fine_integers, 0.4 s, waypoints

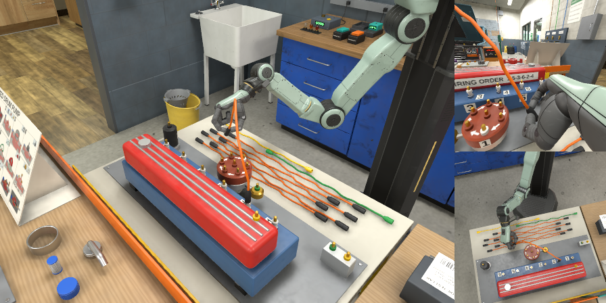R 732 33 963, 20 54 -82, 98 -13 15, 2, tips 21 40 128, 25 70 131, 8 54 74, -14 52 66. Base. Camera 982 1008 1618, -20 -78 -59, -97 25 -1
73246,3325,96250,-20307,-18589,-7733,248,2110,4045,12764,2532,6984,13085,834,5422,7438,-1417,5210,6644,0,0,0

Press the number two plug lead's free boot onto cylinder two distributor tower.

74135,8237,100077,-19221,-13788,-10569,0,2684,6627,11295,3021,4476,11373,833,5428,7534,-1444,5221,6679,-12,0,2
